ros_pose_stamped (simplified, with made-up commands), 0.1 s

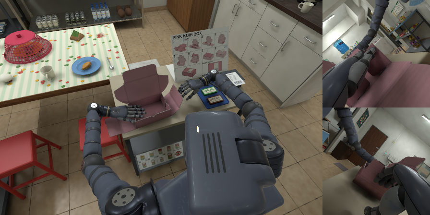R 551 -201 838, -11 66 -75, -12 74 67, 57, tips 15 11 125, 21 82 125, 4 84 125, -13 84 122, -27 84 109. L 537 126 771, -14 -59 -80, 35 72 -60, 31, tips 55 -105 74, 26 -146 93, 4 -154 102, -18 -145 98, -40 -123 85. Base. Camera 2 169 1596, 56 -22 -80, -34 -94 3
right_pose: {position: {x: 0.5507, y: -0.2008, z: 0.8382}, orientation: {x: 0.077, y: -0.931, z: -0.355, w: 0.028}}
right_gripper: {position: 0.0570}
right_thumb: {thumb_x: 0.0150, thumb_y: 0.0112, thumb_z: 0.1246}
right_index: {index_x: 0.0211, index_y: 0.0825, index_z: 0.1255}
right_middle: {middle_x: 0.0041, middle_y: 0.0838, middle_z: 0.1251}
right_ring: {ring_x: -0.0125, ring_y: 0.0843, ring_z: 0.1216}
right_little: {little_x: -0.0275, little_y: 0.0838, little_z: 0.1091}
left_pose: {position: {x: 0.5371, y: 0.1255, z: 0.7706}, orientation: {x: -0.192, y: -0.928, z: 0.320, w: 0.010}}
left_gripper: {position: 0.0305}
left_thumb: {thumb_x: 0.0546, thumb_y: -0.1046, thumb_z: 0.0741}
left_index: {index_x: 0.0263, index_y: -0.1465, index_z: 0.0933}
left_middle: {middle_x: 0.0041, middle_y: -0.1537, middle_z: 0.1020}
left_ring: {ring_x: -0.0178, ring_y: -0.1449, ring_z: 0.0976}
left_little: {little_x: -0.0401, little_y: -0.1234, little_z: 0.0848}
base: {forward: 0.0000, left: 0.0000, turn_left: 0.000}

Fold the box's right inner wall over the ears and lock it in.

right_pose: {position: {x: 0.5516, y: -0.1755, z: 0.8359}, orientation: {x: 0.076, y: -0.926, z: -0.368, w: 0.030}}
right_gripper: {position: 0.0497}
right_thumb: {thumb_x: 0.0149, thumb_y: 0.0153, thumb_z: 0.1246}
right_index: {index_x: 0.0211, index_y: 0.0803, index_z: 0.1255}
right_middle: {middle_x: 0.0041, middle_y: 0.0816, middle_z: 0.1251}
right_ring: {ring_x: -0.0125, ring_y: 0.0810, ring_z: 0.1216}
right_little: {little_x: -0.0275, little_y: 0.0832, little_z: 0.1091}
left_pose: {position: {x: 0.5353, y: 0.1254, z: 0.7490}, orientation: {x: -0.180, y: -0.932, z: 0.311, w: 0.036}}
left_gripper: {position: 0.0263}
left_thumb: {thumb_x: 0.0528, thumb_y: -0.1041, thumb_z: 0.0750}
left_index: {index_x: 0.0272, index_y: -0.1409, index_z: 0.1009}
left_ring: {ring_x: -0.0182, ring_y: -0.1448, ring_z: 0.0976}
left_little: {little_x: -0.0396, little_y: -0.1208, little_z: 0.0874}
base: {forward: -0.0001, left: 0.0000, turn_left: 0.000}
